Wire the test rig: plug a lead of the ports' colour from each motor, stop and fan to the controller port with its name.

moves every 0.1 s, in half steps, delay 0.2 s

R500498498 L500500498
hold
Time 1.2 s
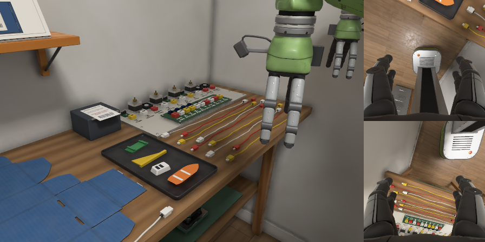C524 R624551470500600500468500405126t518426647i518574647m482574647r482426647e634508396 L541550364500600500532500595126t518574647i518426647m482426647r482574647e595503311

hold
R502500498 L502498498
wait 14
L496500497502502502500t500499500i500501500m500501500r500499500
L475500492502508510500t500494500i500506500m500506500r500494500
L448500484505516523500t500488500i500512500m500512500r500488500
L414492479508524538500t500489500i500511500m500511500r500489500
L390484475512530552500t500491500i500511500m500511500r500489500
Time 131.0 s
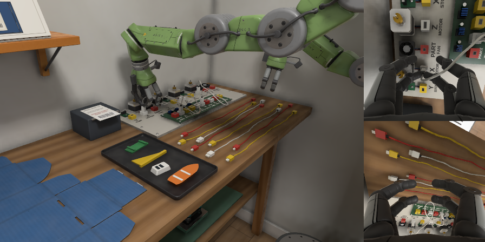C524 R583582512482598499464493407027t518478631i518522631m482521631r482479631e645550463 L466591495509597524576509435038t519531646i518477646m482489643r482505641e520521434

R502498498
L505498497
hold
hold
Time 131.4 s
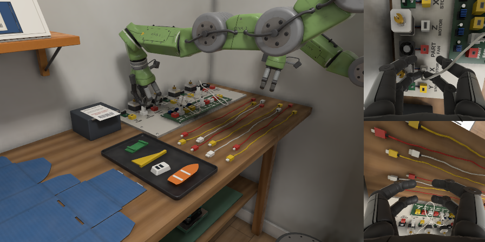C524 R583582513483598499464493407027t518478631i518522631m482521631r482479631e645550463 L466591495511596524576507435038t519531646i518477646m482489644r482506642e520520434

L504498499t500505496i500488496m500499496r500503497
L505496497t500514500i500478500m500457500r500550502
L505486497t500514501i500478501m500449498r500560500
L505476495m500463500r500540502
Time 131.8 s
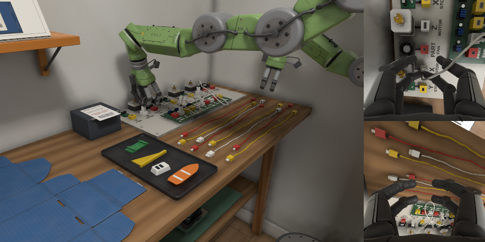C524 R583582513483598499464493407027t518478631i518522631m482521631r482479631e645550463 L466591495511596524576507435047t519534644i518472645m482487643r482508641e520520434

L498454488497500506500m500470500r500507501
L492440474491502509500m500480500r500492502e509490493
L487428464486502512500m500492500r500492502e509488493
L485420453484500514500m500507502
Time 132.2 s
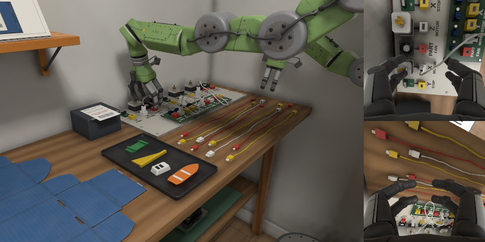C524 R583582512483598499464493407027t518478631i518522631m482521631r482479631e645550463 L466585492509597522576507435076t519546646i518454647m482446645r482553645e522520432

L486414447481500515500m500511502
L486414449481500515500m500510501r500499500
L490422462484500512500
L496438473489500506500
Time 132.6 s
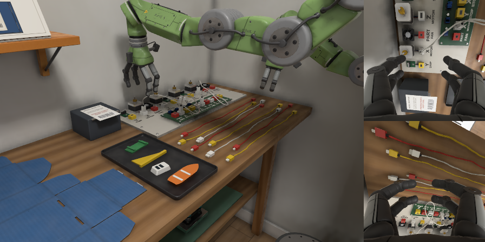C524 R583583513483598499464493407027t518478631i518522631m482521631r482479631e645549463 L462568483499599511574508434077t519546646i518454647m482450646r482548647e524515430

L498462486
L501486492498500502500
hold
hold
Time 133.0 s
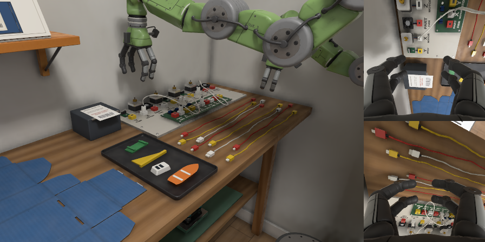C524 R583582513483598499464493407027t518478631i518522631m482521631r482479631e645549463 L461558478495600505574507433077t519546646i518454647m482453646r482547647e525511430

R501500506502512500500t500501500i500499500m500499500r500501500e493506505 L519496485502500502500
R497500518502524498500 L537496469505500505500
R496498528504538499500t500501500i500499500 L558496450507500507500
R495498534506548499500 L574492437509500509500
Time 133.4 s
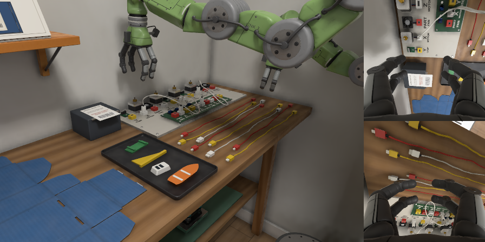C524 R582583513483598500461493408026t518479631i518521631m482521631r482479631e645550463 L462558477494600505574508433077t519546646i518453647m482453646r482547647e526512429

R494500538506554499500 L584494428508502511500
R492500537506556499500 L586496426508504511500
R494498538508558499500 L587502432507516509500
R495498536508556499500 L586510440505530509500
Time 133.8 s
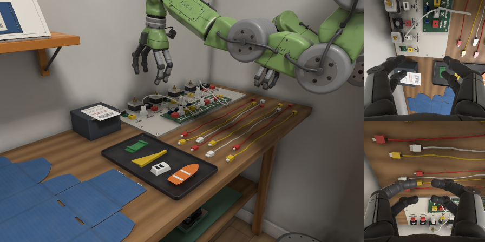C524 R581583520485599508434496425025t518480631i518521631m482520631r482480631e642550466 L475557465486598511573518434077t519546646i518453647m482453646r482547647e542524416

R497500534506556501500 L576518455501544508500
R497500532506556501500 L565524470497552508500
R502500529506556499500 L549526483495554505500
R504498527508556499500 L542528492493556505500
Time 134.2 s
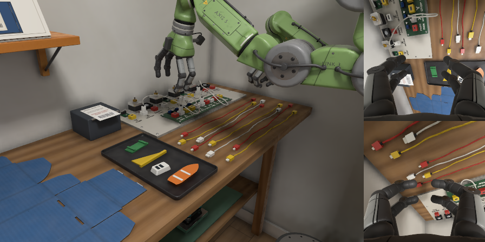C524 R580583529492598518407499463025t518480631i518520631m482520631r482480631e638548470 L494559453481596520553527419077t519546646i518453647m482453646r482547647e563536401

R504498525508556499500 L535528495491556505500
R507500523506556499500 L535526495491556505500
R507502521506556499500 L533526493493556505500
R507506523506556499500 L535526493493556503500
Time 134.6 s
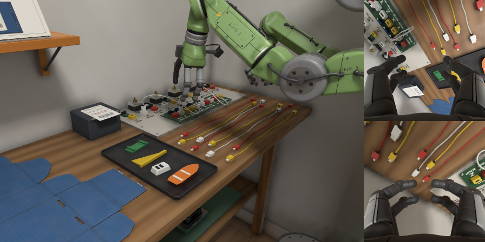C524 R581583535502597524400501503025t518480631i518520631m482520631r482480631e634546472 L502565451485596522515524404077t519546646i518453647m482453646r482547647e568540397

R506516525506556499500 L534528491493554505500
R506526529506556499500 L532528491493554505500
R503542531506552499500 L532528489493554505500
R501556531506546499500 L534526489493556505500
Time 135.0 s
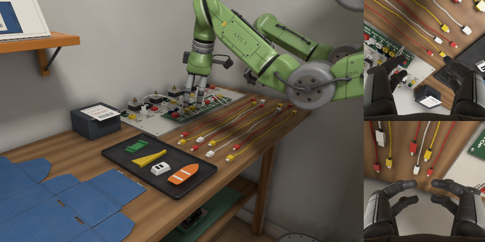C524 R582585541513596525410502543025t518480631i518520631m482520631r482480631e630544477 L509571450490597522475519405077t519546646i518453647m482453646r482547647e571545395

R501546520504528501500 L534526487493556505500
R501528508 L533528485493554505500
R502512498 L533526485493554505500
R502502498502500500500 L533526485493554505500e518506487
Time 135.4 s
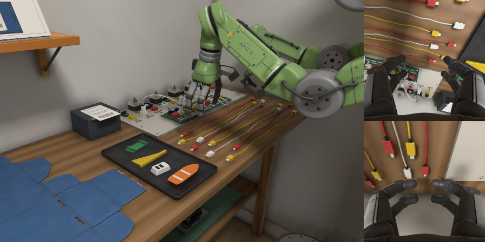C524 R583594546521595523424501565025t518480631i518520631m482520631r482480631e626545480 L515576448494598521443514419077t519546646i518453647m482453646r482547647e574547393

L528522488493546503500
L520516491495532503500
R500500498 L511508496498518502500
hold
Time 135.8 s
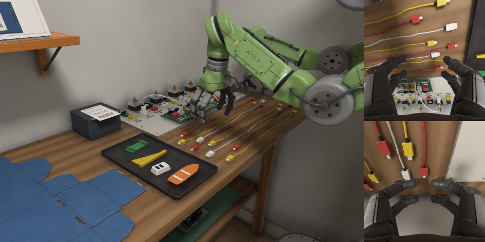C524 R583596546521595523425500566025t518480631i518520631m482520631r482480631e626545480 L522582445498599517415507448077t519546646i518453647m482453646r482547647e579550389

hold
hold
hold
hold
L500500498
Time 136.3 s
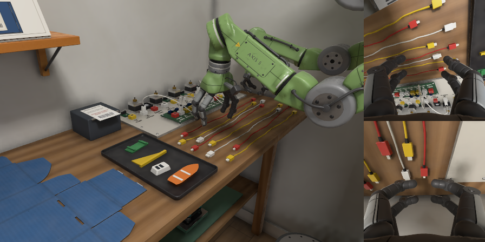C524 R583596546521595523425500566025t518480631i518520631m482520631r482480631e626545480 L523582444499599516413507452077t519546646i518453647m482453646r482547647e579550389

L500502500
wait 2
L500498498
R500500498
R498514500
R496530501
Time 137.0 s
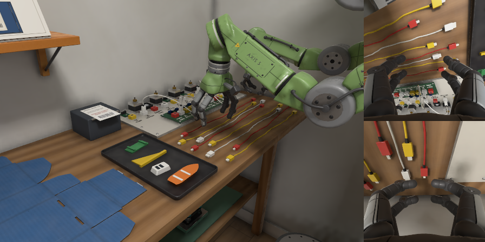C524 R583596546521595523425500566025t518480631i518520631m482520631r482480631e626545480 L522583444499599516413507452077t519546646i518453647m482453646r482547647e579550389

R496532501
R498524500
R498514500
R498506502
